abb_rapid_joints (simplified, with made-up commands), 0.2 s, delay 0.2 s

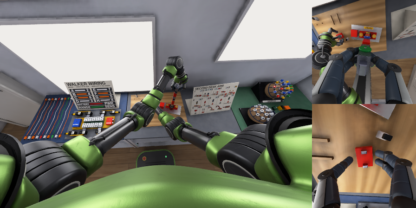R joints -27 25 47 -20 -35 -150, 603 23 768, 0 0 -100, -99 -17 0, 52, tips 0 -35 146, 12 34 146, -12 34 147. L joints -37 45 65 33 -96 117, 571 -201 1068, 2 9 -100, -29 -95 -9, 8, tips 0 14 144, 12 -11 146, -12 -11 146. Torso joints 715. Base. Camera 101 -6 1703, 49 -4 -87, -8 -100 0
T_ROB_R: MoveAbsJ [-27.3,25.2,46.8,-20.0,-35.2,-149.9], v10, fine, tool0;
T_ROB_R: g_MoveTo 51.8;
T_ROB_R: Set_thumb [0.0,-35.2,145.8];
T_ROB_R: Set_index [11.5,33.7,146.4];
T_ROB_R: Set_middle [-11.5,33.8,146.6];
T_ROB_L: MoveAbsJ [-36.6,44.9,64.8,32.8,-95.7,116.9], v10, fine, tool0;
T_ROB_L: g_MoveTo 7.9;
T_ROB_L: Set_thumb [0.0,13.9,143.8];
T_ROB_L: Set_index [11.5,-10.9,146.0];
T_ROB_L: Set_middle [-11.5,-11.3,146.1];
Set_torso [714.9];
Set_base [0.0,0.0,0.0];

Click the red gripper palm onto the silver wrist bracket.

T_ROB_R: MoveAbsJ [-27.3,26.5,42.6,-21.7,-32.3,-147.9], v100, fine, tool0;
T_ROB_R: g_MoveTo 52.0;
T_ROB_R: Set_thumb [0.0,-35.1,145.8];
T_ROB_R: Set_index [11.5,34.7,146.2];
T_ROB_R: Set_middle [-11.5,34.3,146.2];
T_ROB_L: MoveAbsJ [-36.6,44.5,64.3,32.7,-95.0,116.4], v20, fine, tool0;
T_ROB_L: g_MoveTo 0.0;
T_ROB_L: Set_thumb [0.0,-13.3,129.6];
T_ROB_L: Set_index [11.5,15.9,130.3];
T_ROB_L: Set_middle [-11.5,15.5,131.1];
Set_base [0.0,0.1,0.0];
